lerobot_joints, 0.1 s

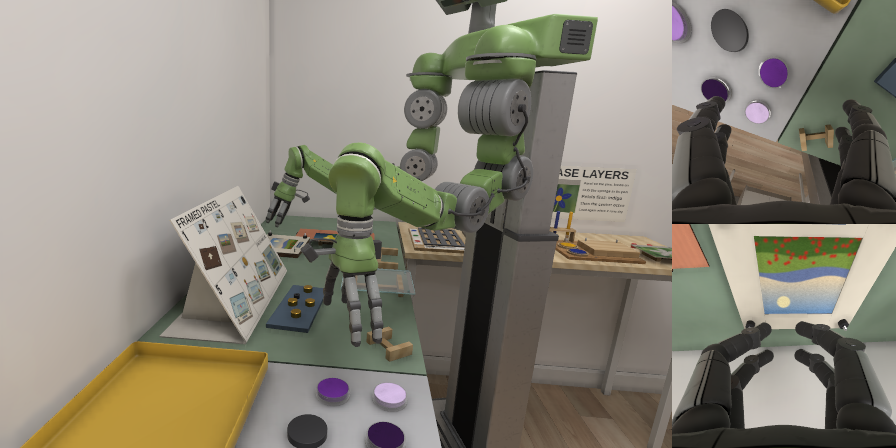R joints 33 2 38 76 148 118 35, 534 -450 95, 35 -7 -93, 25 97 2, 26, tips 18 -21 147, 18 21 146, -18 20 146, -18 -21 146. L joints 31 -27 86 54 61 -149 131, 411 393 139, 0 0 -100, 17 -98 0, 126, tips 18 74 147, 18 -74 147, -18 -74 147, -18 74 147. Torso joints 720. Base. Camera 549 1036 478, -16 -95 -26, -99 15 4
{"right_j1.pos": 32.8, "right_j2.pos": 2.1, "right_j3.pos": 37.6, "right_j4.pos": 75.6, "right_j5.pos": 148.0, "right_j6.pos": 117.7, "right_j7.pos": 34.6, "right_grip.pos": 21, "right_thumb_x.pos": 18.1, "right_thumb_y.pos": -21.2, "right_thumb_z.pos": 146.6, "right_index_x.pos": 18.4, "right_index_y.pos": 20.8, "right_index_z.pos": 146.5, "right_middle_x.pos": -18.4, "right_middle_y.pos": 20.4, "right_middle_z.pos": 146.3, "right_ring_x.pos": -18.4, "right_ring_y.pos": -21.1, "right_ring_z.pos": 146.4, "left_j1.pos": 30.6, "left_j2.pos": -26.7, "left_j3.pos": 86.4, "left_j4.pos": 53.8, "left_j5.pos": 61.3, "left_j6.pos": -149.4, "left_j7.pos": 130.6, "left_grip.pos": 100, "left_thumb_x.pos": 18.4, "left_thumb_y.pos": 74.0, "left_thumb_z.pos": 146.6, "left_index_x.pos": 18.4, "left_index_y.pos": -74.1, "left_index_z.pos": 146.5, "left_middle_x.pos": -18.4, "left_middle_y.pos": -74.1, "left_middle_z.pos": 146.5, "left_ring_x.pos": -18.4, "left_ring_y.pos": 74.1, "left_ring_z.pos": 146.5, "t1.pos": 720.2, "forward.pos": 0.0, "left.pos": 0.0, "turn_left.pos": 0.0}

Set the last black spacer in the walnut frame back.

{"right_j1.pos": 27.4, "right_j2.pos": -6.4, "right_j3.pos": 41.4, "right_j4.pos": 82.5, "right_j5.pos": 142.0, "right_j6.pos": 123.8, "right_j7.pos": 41.1, "right_grip.pos": 21, "right_thumb_x.pos": 18.1, "right_thumb_y.pos": -20.5, "right_thumb_z.pos": 146.5, "right_index_x.pos": 18.4, "right_index_y.pos": 21.4, "right_index_z.pos": 146.4, "right_middle_x.pos": -18.4, "right_middle_y.pos": 20.6, "right_middle_z.pos": 146.2, "right_ring_x.pos": -18.4, "right_ring_y.pos": -21.2, "right_ring_z.pos": 146.3, "left_j1.pos": 30.6, "left_j2.pos": -26.4, "left_j3.pos": 85.5, "left_j4.pos": 54.4, "left_j5.pos": 61.2, "left_j6.pos": -149.3, "left_j7.pos": 130.6, "left_grip.pos": 100, "left_thumb_x.pos": 18.4, "left_thumb_y.pos": 74.0, "left_thumb_z.pos": 146.6, "left_index_x.pos": 18.4, "left_index_y.pos": -74.1, "left_index_z.pos": 146.5, "left_middle_x.pos": -18.4, "left_middle_y.pos": -74.1, "left_middle_z.pos": 146.5, "left_ring_x.pos": -18.4, "left_ring_y.pos": 74.1, "left_ring_z.pos": 146.5, "t1.pos": 722.5, "forward.pos": 0.0, "left.pos": 0.0, "turn_left.pos": 0.0}
